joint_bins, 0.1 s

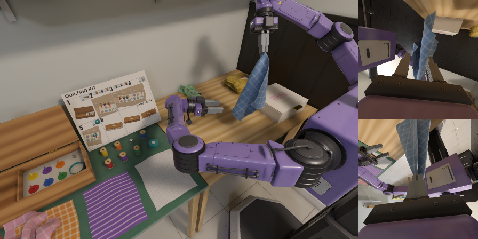R joints 120 17 89 58 37 -157 -21, 452 -44 429, -50 29 -82, -50 -87 0, 2. L joints 84 53 83 81 23 -103 -70, 477 141 195, -43 -89 -14, 90 -44 0, 42. Torso joints 687. Base. Camera 11 646 717, 63 -39 -67, -54 -84 -2

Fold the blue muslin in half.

128 128 128 128 128 128 128 8 127 129 128 134 126 135 125 114 128 128 128 128
